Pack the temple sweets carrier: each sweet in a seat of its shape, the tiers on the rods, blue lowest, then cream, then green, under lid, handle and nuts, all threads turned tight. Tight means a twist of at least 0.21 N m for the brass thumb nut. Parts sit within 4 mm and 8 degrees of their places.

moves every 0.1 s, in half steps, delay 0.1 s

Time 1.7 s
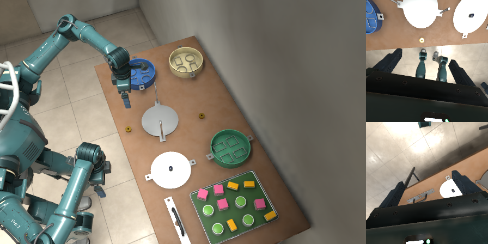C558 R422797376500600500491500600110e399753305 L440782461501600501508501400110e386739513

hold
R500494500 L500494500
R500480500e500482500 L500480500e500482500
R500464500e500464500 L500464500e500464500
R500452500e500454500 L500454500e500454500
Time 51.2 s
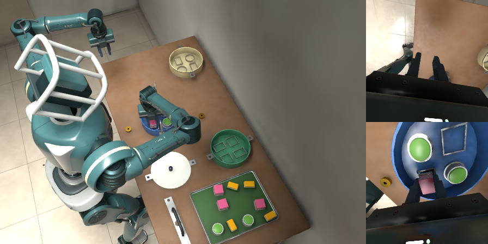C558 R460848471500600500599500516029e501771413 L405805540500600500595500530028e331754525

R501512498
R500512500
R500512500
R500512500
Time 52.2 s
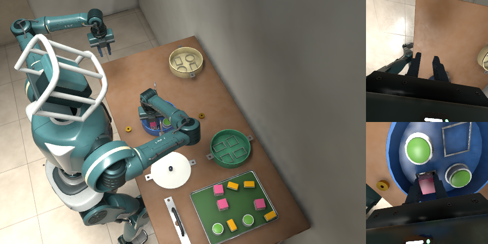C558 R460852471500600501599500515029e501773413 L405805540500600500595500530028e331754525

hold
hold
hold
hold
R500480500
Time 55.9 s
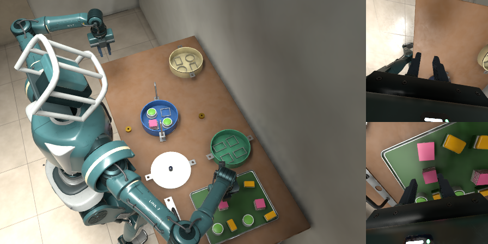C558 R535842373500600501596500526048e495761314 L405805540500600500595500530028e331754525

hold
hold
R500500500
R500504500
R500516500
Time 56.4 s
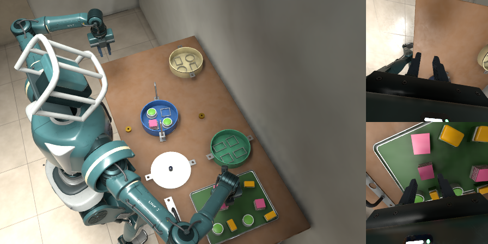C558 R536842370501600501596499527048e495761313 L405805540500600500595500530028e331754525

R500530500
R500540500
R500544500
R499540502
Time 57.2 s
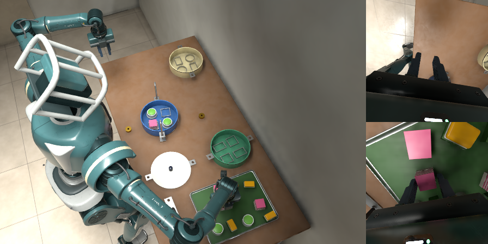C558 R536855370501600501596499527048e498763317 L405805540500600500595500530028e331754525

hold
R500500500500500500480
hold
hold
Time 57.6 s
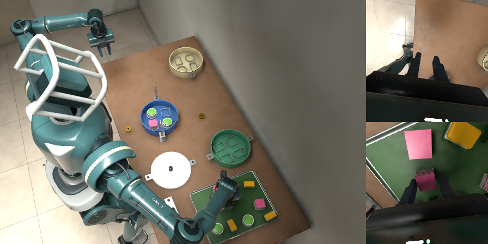C558 R537855370501600501596499527046e498763317 L405805540500600500595500530028e331754525

hold
hold
hold
hold
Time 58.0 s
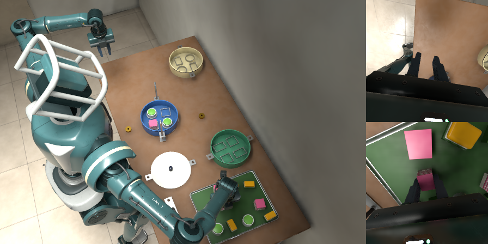C558 R536855370501600501596499527030e498763317 L405805540500600500595500530028e331754525

R499480502
R497458505
R492434516500502500500
R483420532
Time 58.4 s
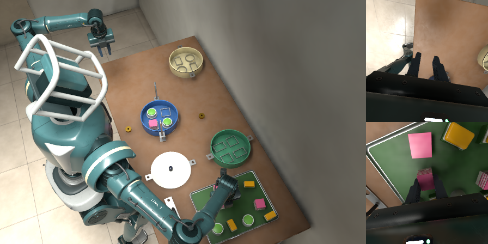C558 R536849371501600501596499527029e497762315 L405805540500600500595500530028e331754525

R472424553
R462440573500502500500e522488523 Le501500498
R456464588
R453480595500502500500
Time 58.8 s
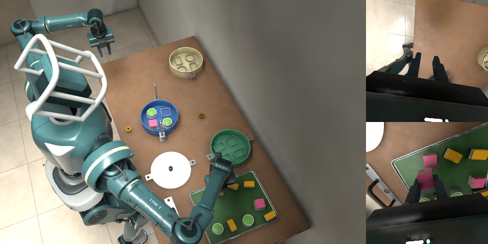C558 R530835383501600501597499526029e497760316 L405805539500600500595500530028e331754525

R449492597499502502500
R448496599499504502500e550498573
R448498599e546496580
R448496599502502501500e541496585
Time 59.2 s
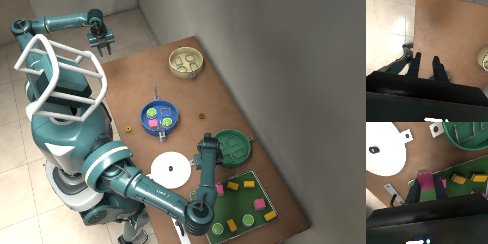C558 R519833403500600500597500524029e507760329 L405805539500600500595500530028e331754525

R448498599502502501500
R449498597500504500500
R448498599
R448498599503502499500
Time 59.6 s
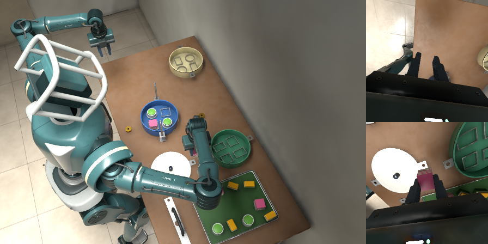C558 R508832424500600500598500522029e515760349 L405805540500600500595500530028e331755525

R451498598503502499500
R451496598500504500500e502502607
R448496599e495498608
R448498599502502501500e485500610
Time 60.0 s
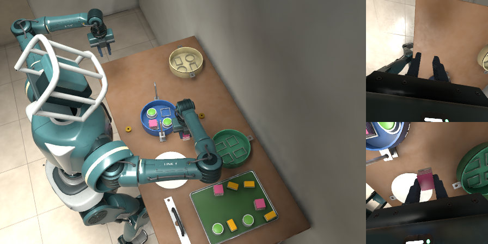C558 R497832445500600500598500520029e517761371 L405805540500600500595500530028e331755525

R448498599503502499500
R449498597502504501500
R449500597
R450506596500502500500
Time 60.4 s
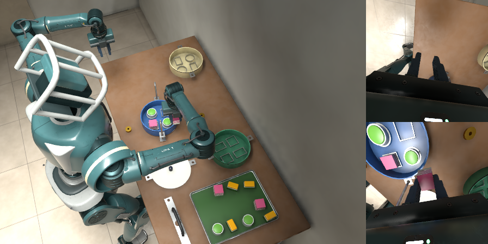C558 R487832463500600500598500518029e513762394 L405805540500600500595500530028e331754525

R454518589501502498500
R458534580
R469552563
R479564545500502500500
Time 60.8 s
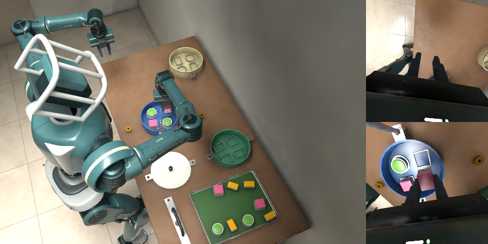C558 R476837483500600500599500516029e502766412 L405805540500600500595500530028e331754525

R490560524
R497548510
R501526503503500499500
hold
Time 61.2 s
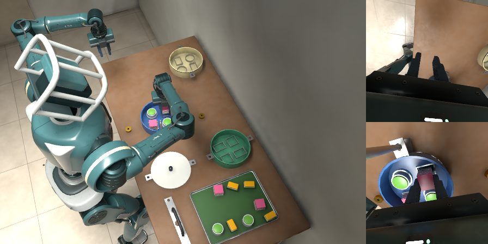C558 R474848488500600500599500515029e496773419 L405805540500600500595500530028e331754525

hold
R501500498
hold
R501504498
R503510499
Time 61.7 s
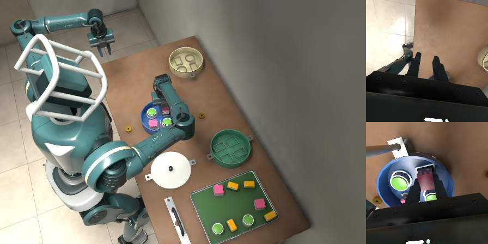C558 R474848488500600500599500515029e496773419 L405805540500600500595500530028e331755525

R502512501500498500500
R500512500
R498512499
R500510500
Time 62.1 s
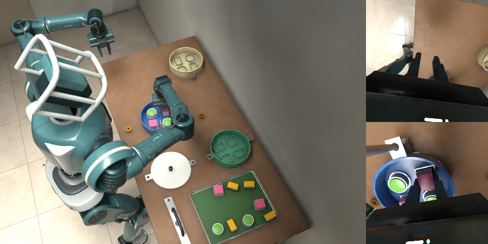C558 R474851488500600500599500516029e496775419 L405805540500600500595500530028e331755525

R500506500
R500504500
hold
hold
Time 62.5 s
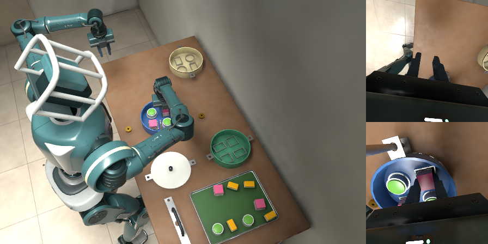C558 R474852488500600500599500516029e495775419 L405805540500600500595500530028e331755525

R500498500500500500519
hold
hold
hold
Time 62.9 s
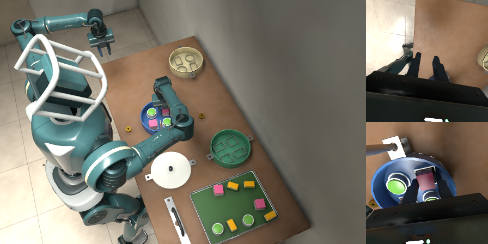C558 R474852488500600500599500516045e495775419 L405805540500600500595500530028e331755525

hold
hold
R501480498 L516508508503504499500
R504458493 L535518519505510498500
R511434479 L561528530511516497500
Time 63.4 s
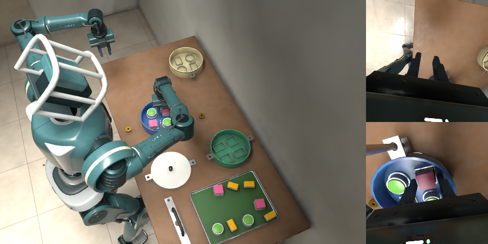C558 R474851488500600500599500516048e496775419 L406806540500600501596500529028e332754526

R519424460 L581536540516520495500e568474526
R529422441 L591542546518522496500
R534434425 L595540547518524496500
R539448412 L595544547518524496500
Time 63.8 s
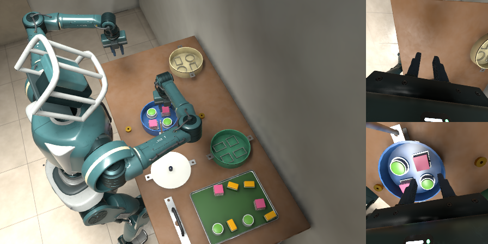C558 R478836480500600501599499516048e504766411 L421813548503599510599496516028e345750531

R543458405 L595542547518524496500
R545464402 L595542547520524497500
R546466400 L595542547520524497500
R546468400e523472392 L595542547519524499500e598512499
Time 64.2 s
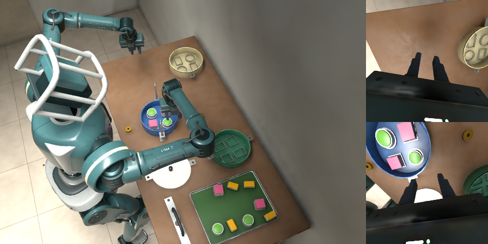C558 R487826461500600501599499516048e513760391 L441822558507597521600493498028e364750535

R546468400 L595542547521522499500
R546468400 L597542548521522499500
R546466400 L595542547521522499500
R546468400 L592540548520522501500
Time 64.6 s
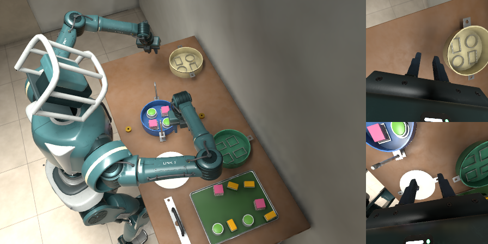C558 R496819440501600501599499516048e517755368 L461831567511594533598495481028e385754534

R546468400 L583536544520520501500
R546468400 L566528534517516502500
R545466402 L544518523513510500500
R544468403 L523508512507506499500
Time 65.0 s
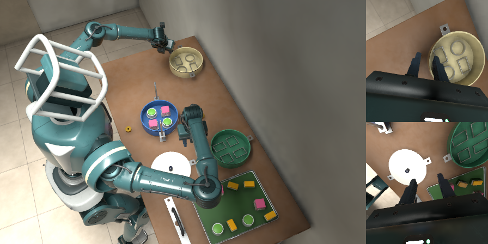C558 R506812420500600501599499516048e513754344 L478838576515589542594500467028e403763527

R540470410
R532476431
R520484454 L499500502
R510494476
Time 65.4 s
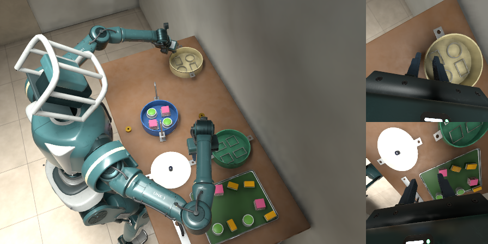C558 R514806402500600501599500516048e505754326 L481839577516588545594500465028e406765525

R504498493
hold
hold
hold
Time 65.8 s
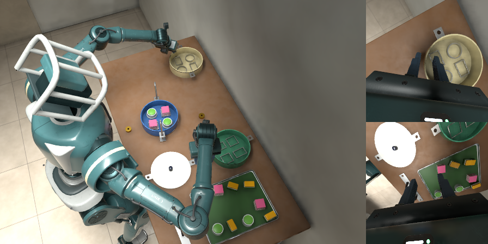C558 R516805399500600500599500516048e504755324 L481839578517588545594500465028e406765525

hold
L502500501
hold
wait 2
L500518500
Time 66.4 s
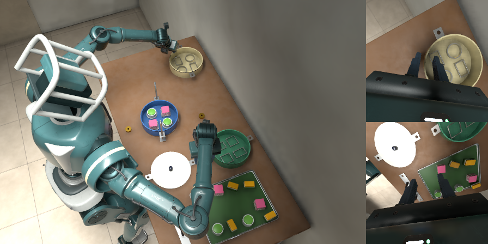C558 R516805399500600500599500516048e504755324 L481839578516588545594500465028e407765525

L500536500
L500548500
L500548500
L500544500
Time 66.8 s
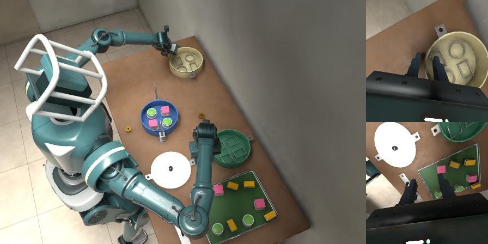C558 R516805399500600500599500516048e504755324 L481845578516588544594500465028e408769524

L500538500
L500522500
hold
hold
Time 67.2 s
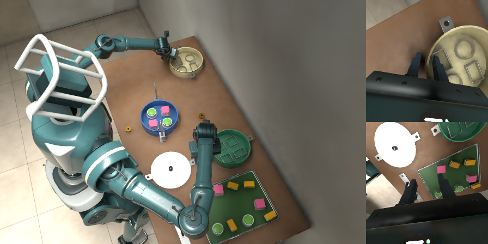C558 R516805399500600500599500516048e504755324 L481853578516588544594500465028e410774521

hold
L500500500500498500472
hold
hold
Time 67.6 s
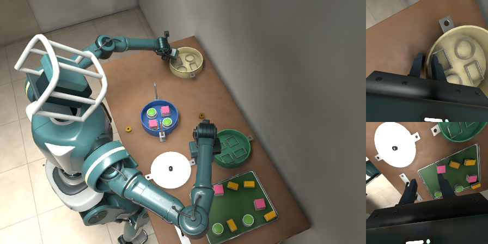C558 R516805399500600500599500516048e504755324 L481853578516588545594500465018e411774521

hold
hold
hold
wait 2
L500480500
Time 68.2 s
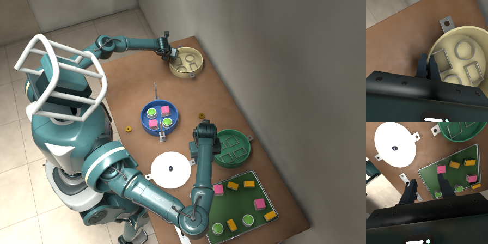C558 R516805399500600500599500516048e504755324 L481853578516588545594500466005e411775521

L500456500
L502426501
L501406498
L497396492
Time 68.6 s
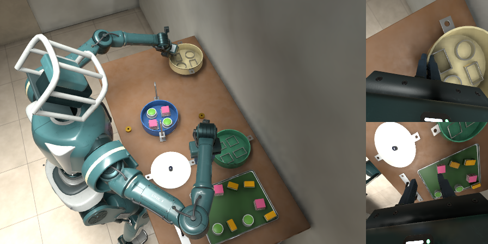C558 R516805399500600500599500516048e504755324 L481843578515588545594501465005e409769524

L493396483499502497500
L488402467e458428521
L483410450498502499500
L475426431498502499500
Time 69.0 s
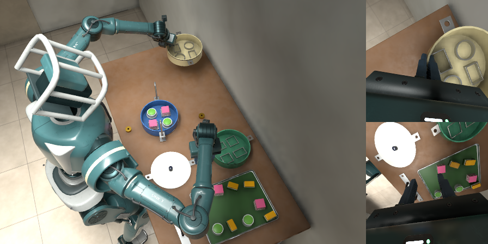C558 R516805399500600500599500516048e504755324 L479822573516588545593501464005e401755528

L470442414498504499500
L465460403498504499500
L463470397498504499500
L463478395498504499500
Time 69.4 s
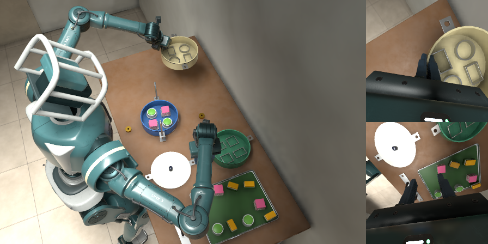C558 R516805399500600500599500516048e504755324 L472812555517588544592501462005e391744531

L463480395499506497500
L463480395498506499500e479472498
L464480393498504499500
L464480391498504499500
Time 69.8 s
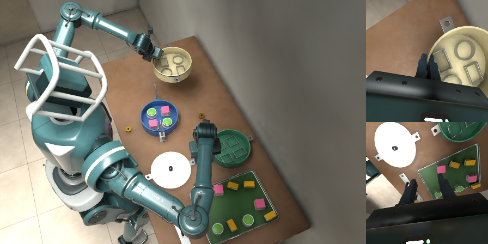C558 R516805399500600500599500516048e504755324 L464807533519588544591501458005e384739531

L464480393498506499500
L463482395498506499500
L463488395498504499500
L465500398498504499500
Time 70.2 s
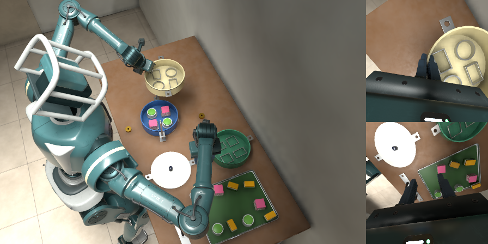C558 R516805399500600500599500516048e504755324 L456804511521588543589501455005e385735530

L468516406498504499500e543490482
Re498492499 L474540425498504499500
L481556445498504499500
L490556468
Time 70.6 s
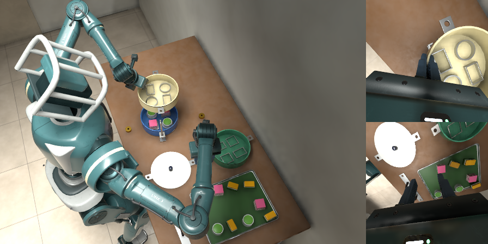C558 R516805399500600500599500516048e504754324 L450809494522588542588501452005e394733527

L496544487
L498524495
hold
hold
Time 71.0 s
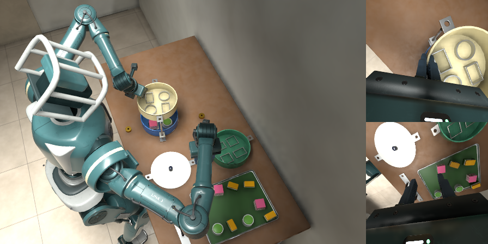C558 R516805399500600500599500516048e504754324 L449817491522588542587501451005e399738526

L500498500
hold
L500502500499498497500
L500506500
L500508500501498498500
L500510500
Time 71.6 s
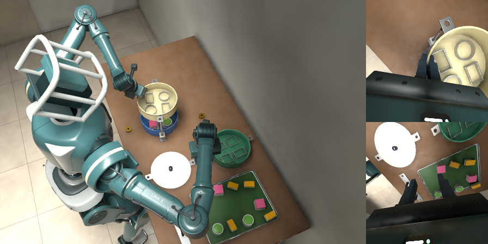C558 R516805399500600500599500516048e504754324 L449818491522588542588500452005e400739526

L500510500
L500508500
L500508500
L501508498
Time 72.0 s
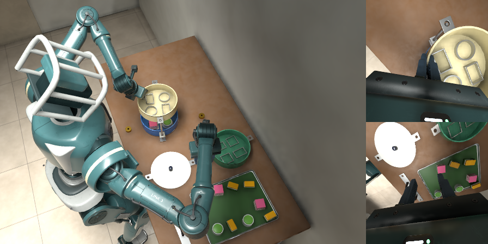C558 R516805399500600500599500516048e504754324 L449820491522588543588501453005e401740526

hold
hold
hold
L500516500
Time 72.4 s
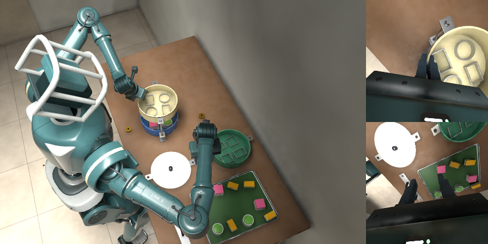C558 R516805399500600500599500516048e504754324 L449821491522588543588501453005e401741526

L500534500
L498552499
L499556497
L499556497
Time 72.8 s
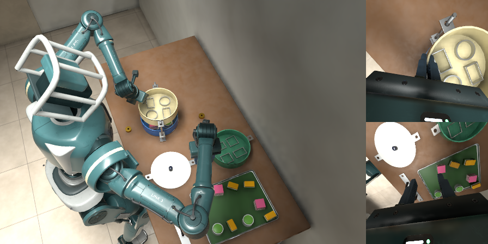C558 R516805399500600500599500516048e504754324 L449830491522588543588501453005e403745526

L500550500e513530498
L500536500e512518495
L500522500e506514497
L499510497
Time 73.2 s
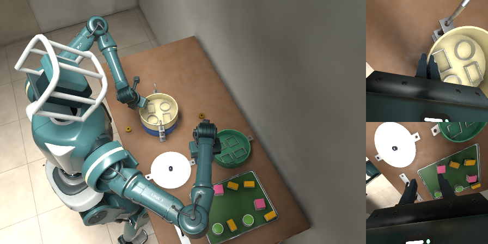C558 R516805399500600500599500516048e504753324 L449839491522588543588501453005e407752525

hold
hold
hold
L502500501500500500523
hold
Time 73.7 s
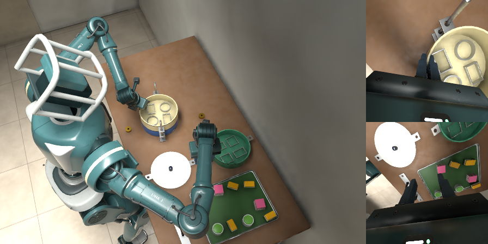C558 R516805399500600500599500516048e504753324 L449840491522588542588500453005e407753525

L500500500
hold
hold
hold
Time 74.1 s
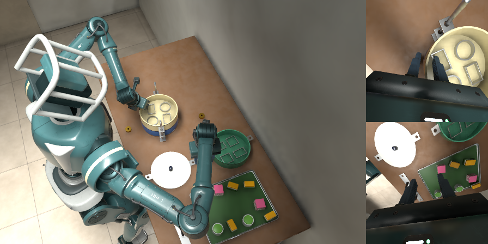C558 R516805399500600500599500516048e504753324 L449840491522588542588500453028e407753525

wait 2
R508510484500498500491 L499480502
R519524467500496500500 L495456506499500502500
R531542444500492500500 L484432518495500502500
R539554430501490498500 L471422534491500504500
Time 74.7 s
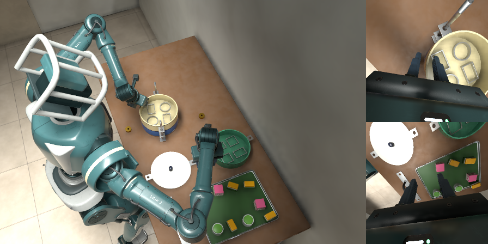C558 R518808394500600500598500518048e502754322 L448834492522588542588501453028e405750526

R544560421501488498500 L454426553487500507500
R545560418500488500500 L442438564484500510500
R547562419500488500500 L434452574481498510500
R547562419500488500500 L431464577480500512500
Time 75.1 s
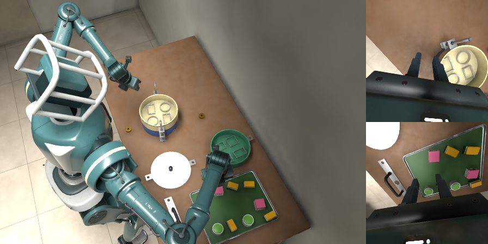C558 R528821378500600501596500526039e494758312 L438819503517593532588500453028e381740532

R546562416499488497500 L429468580480500512500e348536497
R545560418499488497500 L426470581480500512500e363544485
R544560421500488500500 L425472583480500512500e384540475
R543556426500488500500 L428472582480500512500e410534473
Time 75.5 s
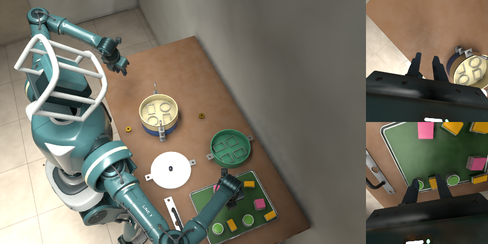C558 R537834361501600501594499535039e488760307 L423812520510598517588500453028e349746532

R535544442 L429472580480500512500
R522528462499494497500 L432472577483500511500
R509514482 L445478562485500510500
R504504493 L463484541491500509500
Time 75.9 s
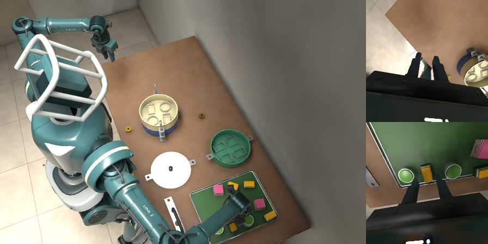C558 R544842350501600501592499540039e488760307 L408807536503600503588499453028e332753526

L483492520
hold
hold
hold
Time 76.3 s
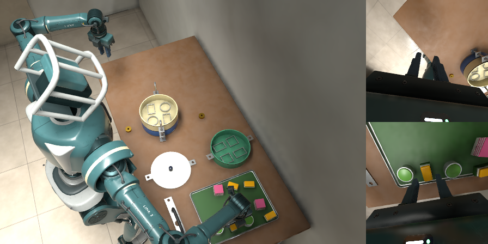C558 R544843350501600501592499540039e488760307 L405805539500600500588500453028e331754525

R500516500
R500532500
R500544500499498502500
R500544500
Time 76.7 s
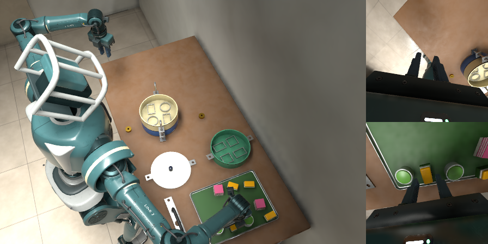C558 R544847350501600501592499540039e489760308 L405805539500600501588500453028e331754525

R501540503
R500532500
R500518500
hold
